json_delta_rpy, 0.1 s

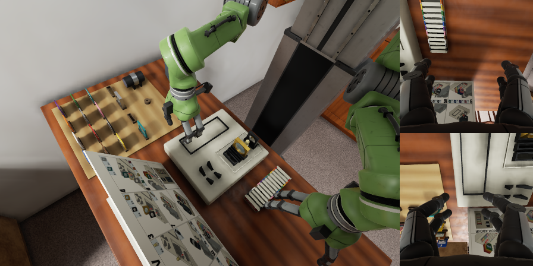R 427 -78 134, 0 0 -100, 0 100 0, 63, tips 18 -39 147, 18 39 146, -18 39 147, -18 -39 146. L 382 305 151, 0 0 -100, -1 100 0, 126, tips 18 74 147, 18 -74 147, -18 -74 147, -18 74 147. Base. Camera 628 192 623, -39 -38 -83, -78 63 8

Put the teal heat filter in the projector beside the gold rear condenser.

{"right": {"position": {"x": 14.0, "y": -18.1, "z": -3.3}}}
